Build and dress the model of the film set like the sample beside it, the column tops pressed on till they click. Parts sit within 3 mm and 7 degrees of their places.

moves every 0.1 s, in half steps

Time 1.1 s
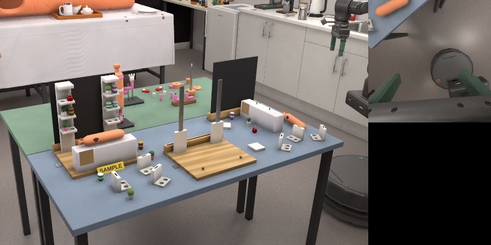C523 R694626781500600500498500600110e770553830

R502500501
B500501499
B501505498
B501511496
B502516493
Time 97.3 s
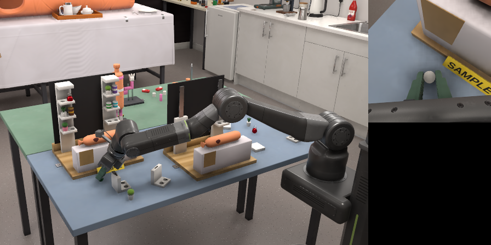C523 R426706596452586515529499596021e542628592

R503480499
R506460501
R525444509500504500500
R546440516500508500500
R570438522500510500500
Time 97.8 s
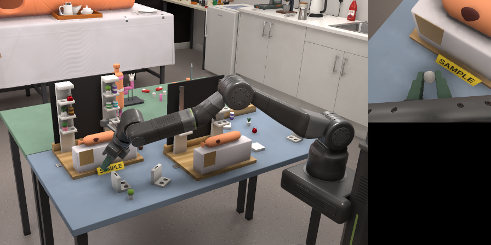C523 R432695598452586517533500594021e546617593

R585440528500512500500
R591440533500514500500
R592444536500514500500
R594446537501514498500
R595448540501516498500
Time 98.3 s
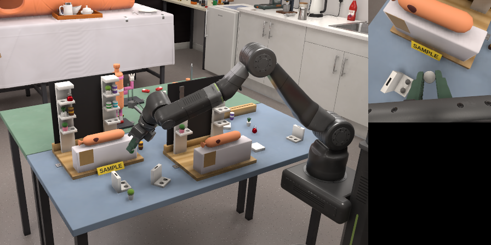C523 R456680608454586523544500590021e563589597

R594450541500516500500
R593452543500516500500
R592454548499516497500
R592456549499516497500
R592460552500516500500
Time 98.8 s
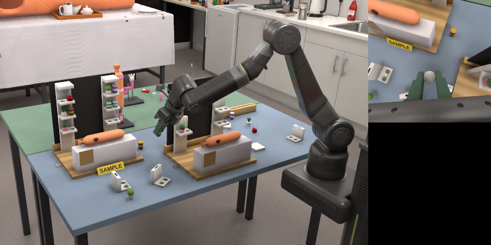C523 R478669619458586528555500583021e582571603

R593462555500516500500
R592464557500516500500
R590466560501516498500
R589470562501516498500
R590474565500516500500
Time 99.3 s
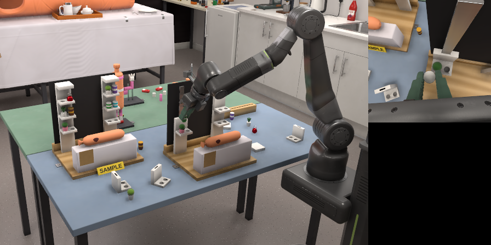C523 R505659636463586535568500573021e602560610

R589478566500516500500
R588480568500518500500
R586484572500518500500
R585486573501516498500
R583488574501516498500
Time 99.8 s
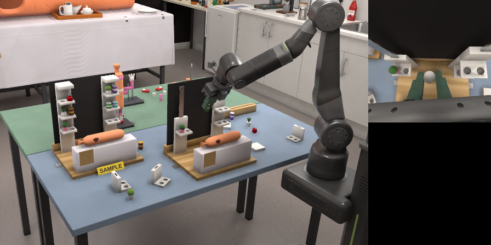C523 R528654655468586540578500562021e620554615

R579492572500516500500
R564498562502514501500
R547504548502510501500
R528516529501506498500
R513524514
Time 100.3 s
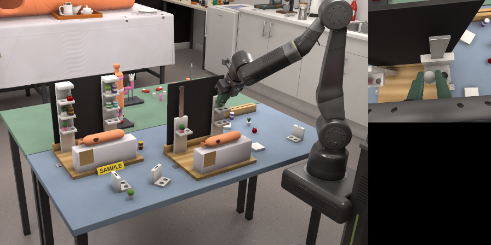C523 R541656668472586543584500555021e627552618

R504518505
hold
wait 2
R501500498
R500504500
R500508500
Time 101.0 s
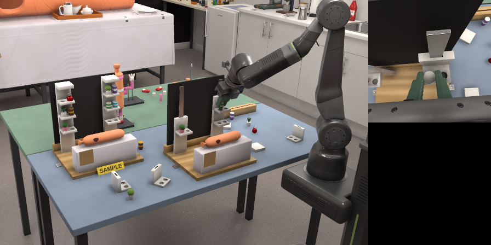C523 R541658668472586543584500555021e626553618

R500508500
R501508498
R503508499
R502500501
hold
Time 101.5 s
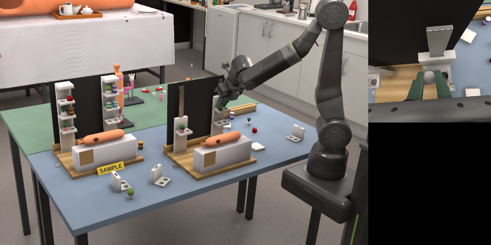C523 R541659668472586543584500555021e625553618

hold
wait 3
R503500499
R503504499
R503510499
R503512499
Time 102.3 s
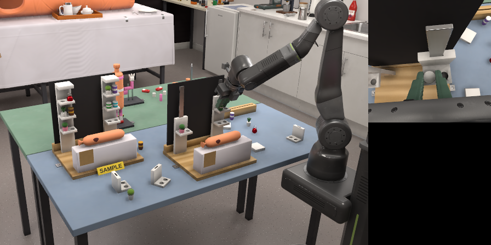C523 R541660668472586543584500555021e624553618

R500508500
R500502500
R500498500
hold
hold
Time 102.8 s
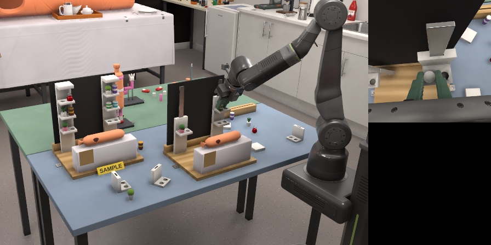C523 R541661668472586543584500555021e624553618

R502498501
hold
R503498499499500502510
R501498498499500502505
hold
hold
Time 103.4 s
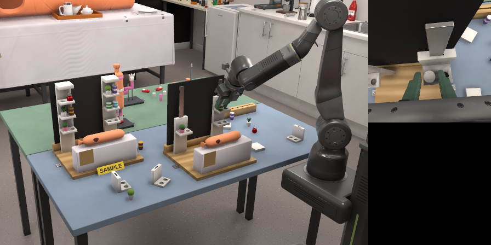C523 R541660668472586543584500555031e624553618

R503498499
R508486493
R516474483
R527476480501496498500
R538490484503492495500
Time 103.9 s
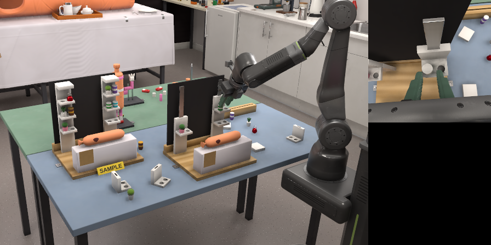C523 R545656665472586542583499556026e630552617

R556514494506482494500
R572536505507472492500
R577552521502462492500
R569558533496456491510
R545552543492462493500
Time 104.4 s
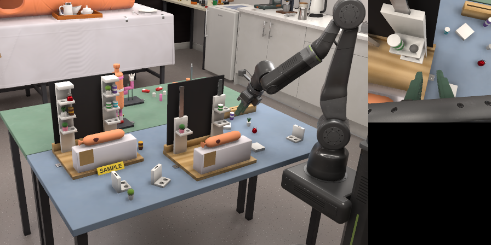C523 R563668669466588533561494579026e638551616

R518542546491468495500
R505536546491470495500
R495538552492470498500
R483542561495468502500
R473548572497466501500
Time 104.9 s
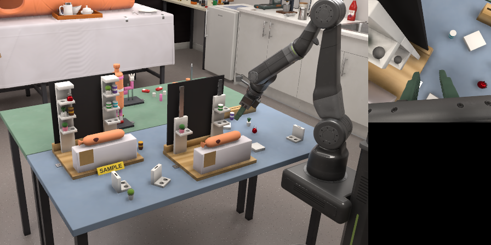C523 R561679684459590517537499593036e625554627

R465552577499466502500
R462552579500466504500
R458552577502466505500
R456552576502466508500
R458550573502468508500
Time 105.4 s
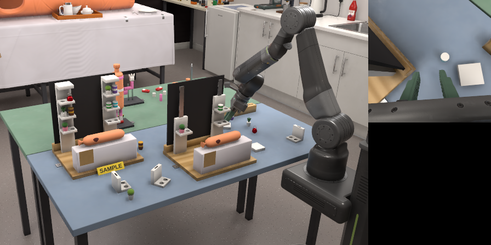C523 R550693705452588503507500600036e607565652

R463542564501474507500
R473530547502482505500
R485516528503488504500
R495506509
hold
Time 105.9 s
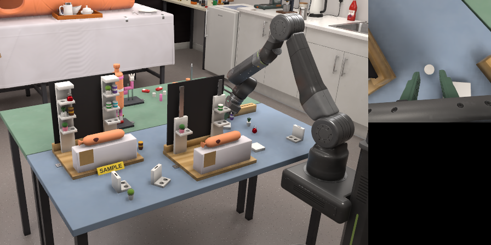C523 R544699714449586497494500600036e601574665

R501498498
hold
R498504499
R495518497
R490528497
R488530498
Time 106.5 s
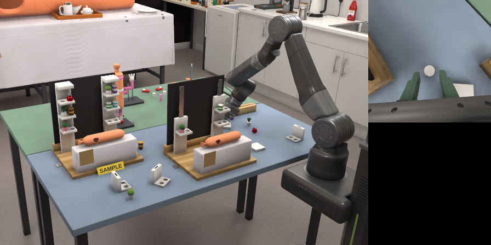C523 R543703714449586498494499600036e599576667

R492524498
R496510498
hold
R501498498
R501500498500500500481
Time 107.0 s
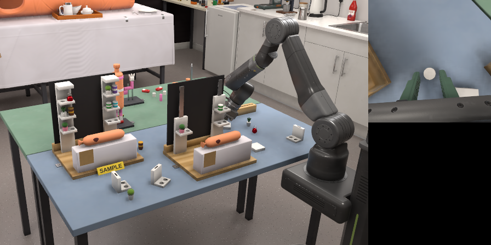C523 R542706714449586498494499600036e597578668

hold
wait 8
R501498498
hold
hold
R501482498
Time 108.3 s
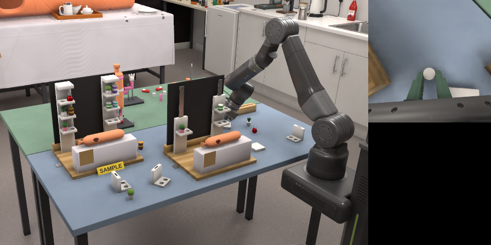C523 R542706714449586498494499600021e596578668

R502464496
R509446487500502500500
R518436475500506500500
R526428460501508498500
R531424446499510497500
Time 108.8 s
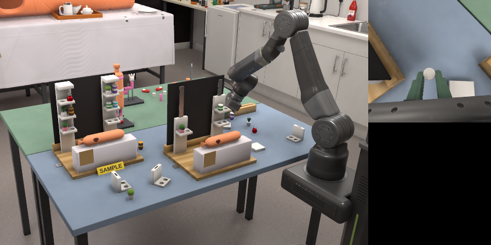C523 R545692709450586500498499600021e604568658

R534422441499510497500
R532422440501510498500
R529422438501510498500
R525422436499510497500
R520424434498512499500
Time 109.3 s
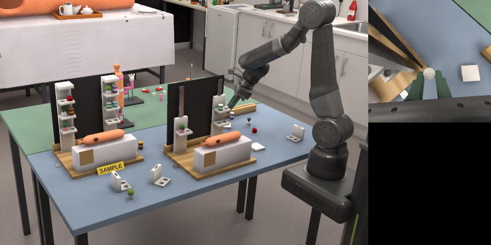C523 R552673695451587504507499600021e621555635

R512426431500512500500
R498430428499512502500
R484440428499512502500
R473462440500510504500
R467482455500506504500
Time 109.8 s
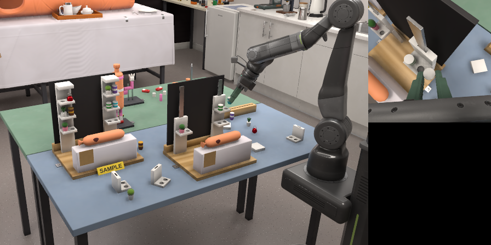C523 R551655675451587510519499598021e638551618

R475506475498504504500
R487520491
R496518498
hold
hold
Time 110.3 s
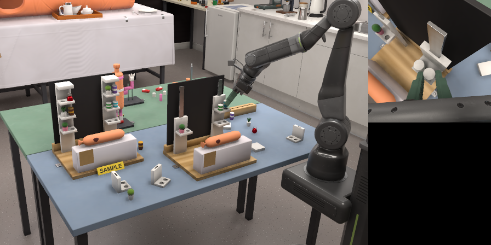C523 R548657671450586510520500598021e636552619

hold
R502502501
R502506501
R502508501499500502500
R502508501
R502506501
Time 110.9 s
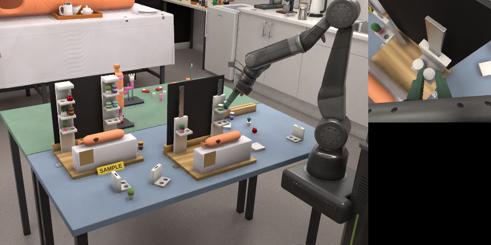C523 R548659671449586510520500598021e635552619

R502506501
R502508501
R500508500
R501506498
hold
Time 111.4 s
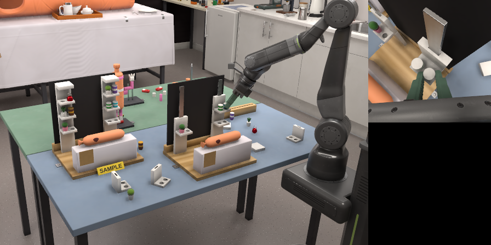C523 R548661671449586510520500598021e633552620

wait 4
R502500501500500500510
R502500501500500500505
hold
R500500500
hold
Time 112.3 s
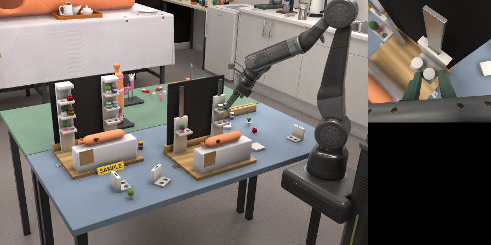C523 R548661671449586510520501598031e633552620

hold
R507492499
R518478496
R524468486
R522466468
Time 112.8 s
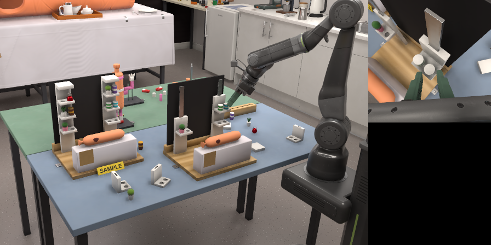C523 R550658671449586510520500598026e639551617

R506474446500502500500
R486488424501506503500
R464504410501506503500
R449516409501506503500
R442526414501508503540
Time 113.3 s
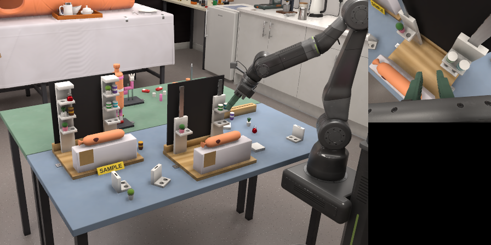C523 R546655651449585514525500597026e645551615

R437532418500508504540
R431536422500508504540
R429538425498506504540
R427540429498506504530
R426542431500508504500
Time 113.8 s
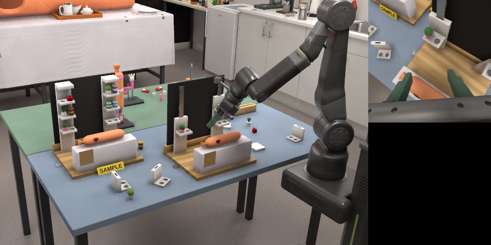C523 R528665630448583518532500595066e624553613

R425544432500508504500
R425544437501508503500
R424544439501508503500
R424546439500506504500
R423546440500506504500
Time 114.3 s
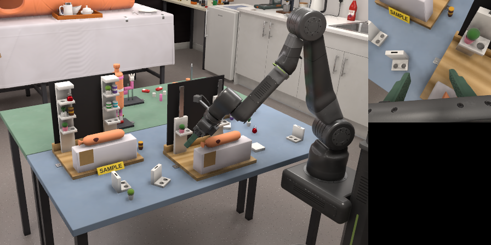C523 R507677612447582523539500592073e599561605

R424546443501508503500
R426544444501508503500
R427544445500506504500
R439536453501504503500
R456526467501504503500
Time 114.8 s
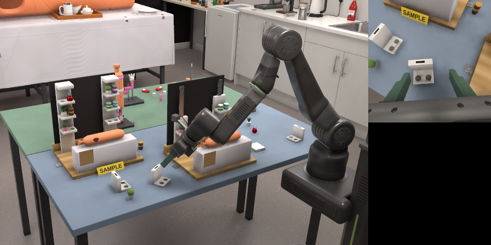C523 R488689597447580527544500590073e579575594

R474514481
hold
hold
R502498501500500500500
hold
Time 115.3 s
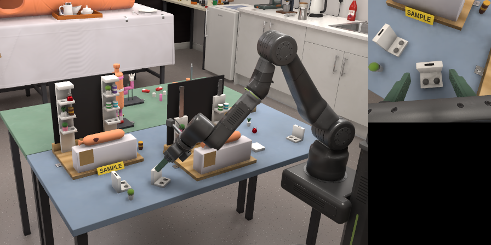C523 R484691594446580528546500589073e577577592

hold
R498512504
R492526507
R485538510
R483544511
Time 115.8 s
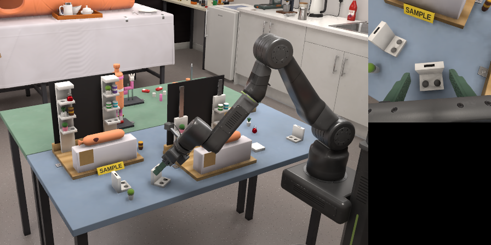C523 R482696595446580528546500589073e573581592

R483548511
R483544511
R486536509
R492528507
R495514504
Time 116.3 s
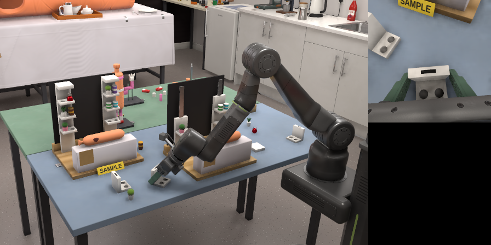C523 R478707597446580528546500589073e564589592

hold
R502498501
R502498501500500500479
hold
hold
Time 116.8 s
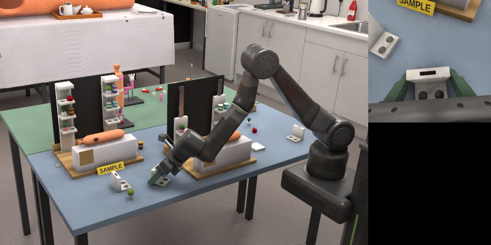C523 R478707598446580528546500589073e564589593

hold
hold
hold
R502500501
R502500501500500500492
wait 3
R502482501
R504460502
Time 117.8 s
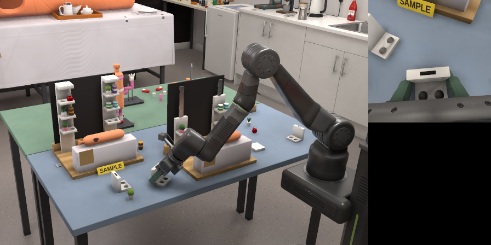C523 R478705598447580528546500589057e565588593

R512440511499504502500
R525432525500510500500
R538426543500518500500
R547422555500522500500
R552420564500524500500
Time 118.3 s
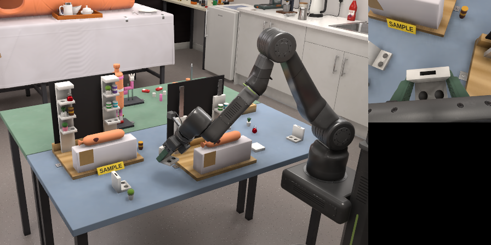C523 R486686608450580534557501582057e577576596

R549418565500524500500
R546418566501524498500
R542416566501524498500
R536412565500522500500
R531410565502520501500
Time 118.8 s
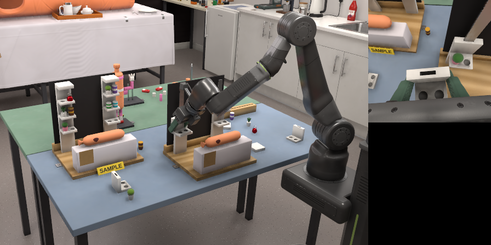C523 R497664625458580543573501569057e594564604

R527410564502518501500
R522410564500516500500
R515406565500516500500
R510406562501514498500
R504408559503512499500
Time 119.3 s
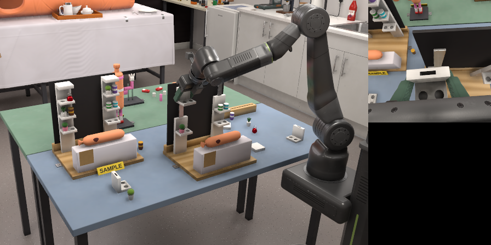C523 R501639642465580549581500558057e605558610

R499414556502510501500
R496430546
R495452534500504500500
R498484521
R500508509
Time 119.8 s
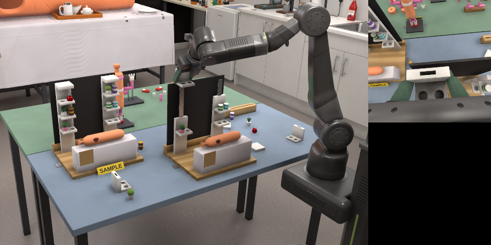C523 R500627651467580550584500554057e607557613

R501512503
R502504501
hold
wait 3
R503500499
R501504498
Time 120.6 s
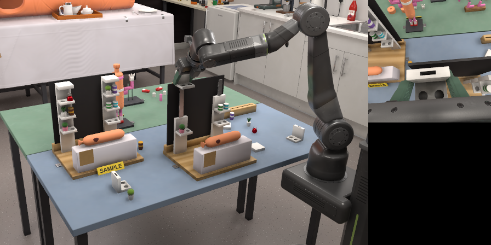C523 R500628651467580551584500554057e607558613

R501506498498500499500
R502506501
R504506502
hold
R503504499
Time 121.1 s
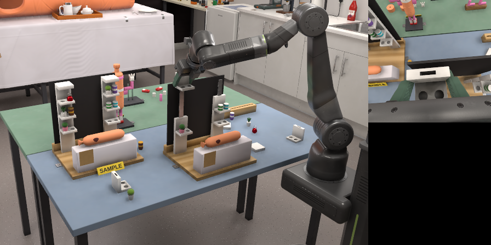C523 R500630651468580550584500554057e606558613

R503506499
R503508499
hold
hold
hold
R503512499
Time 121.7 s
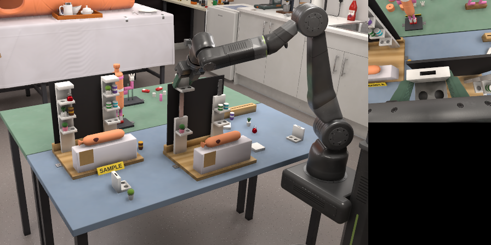C523 R500632651468580550584500554057e606558613

R503532499
R502556501
R502572501
R503580499
R503578499
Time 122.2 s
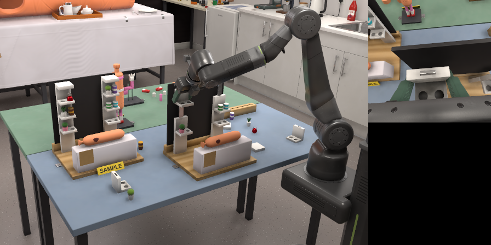C523 R500649651468580550584500554057e600560613

R502576501
R502566501
R503546499
R503528499
hold
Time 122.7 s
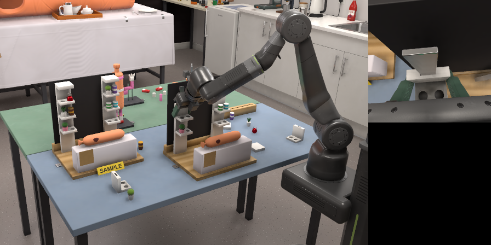C523 R499663651468580550584500554057e593564613

hold
hold
R502500501500500500510
R502500501500500500509
hold
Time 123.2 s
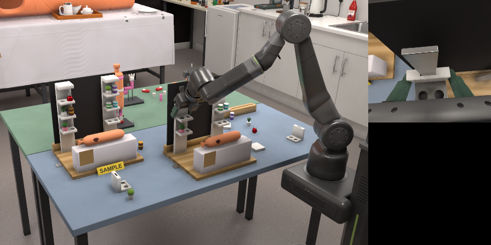C523 R499663651468580550584500554067e593564613

hold
R505494498
R511484488
R518470475
R527456467
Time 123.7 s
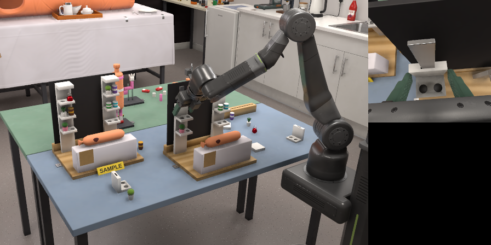C523 R502659648468580550584500554066e596562612

R536452467
R552460487499498502500
R568472514501494503500
R582480537501494503500
R592486548499492502500
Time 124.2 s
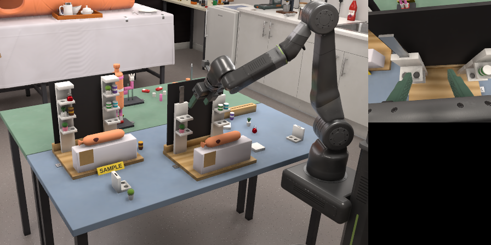C523 R519651650464580549582501558066e614555613

R597490552500492500500
R596492554501492498470
R594494558499492497500
R593498559498492495500
R592504561496492491500
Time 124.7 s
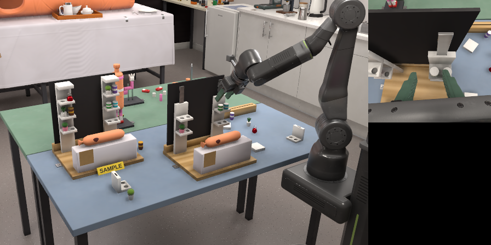C523 R542649663462581545577500564047e637551616

R587510565495490488500
R578522570494486486500
R567536575495482484500
R556546578496480486500
R550552579497476489500
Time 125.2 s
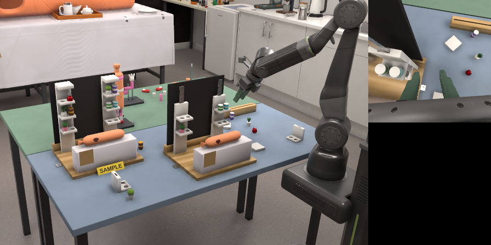C523 R562658684466587535565495576036e640551616

R545558581496474491500
R542560582497474494500
R542560582496472495500
R541560579496470495500
R540560578497470494500
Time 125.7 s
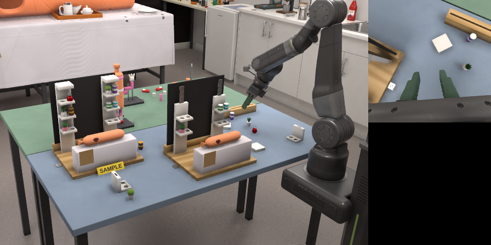C523 R574674706463590522543496590036e627554633

R540562578498470495500
R540562578497470496500
R538562577497470496500
R537560575497472496500
R534556568497474496500
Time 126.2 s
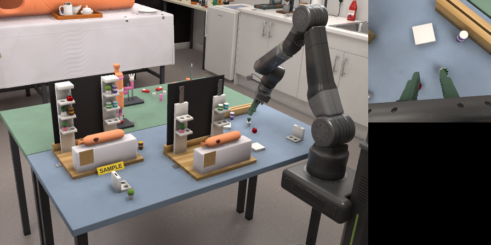C523 R584691727461592508517498598036e620564660

R525542550497480496500
R517526532498486499500
R509510514500492500500
hold
hold
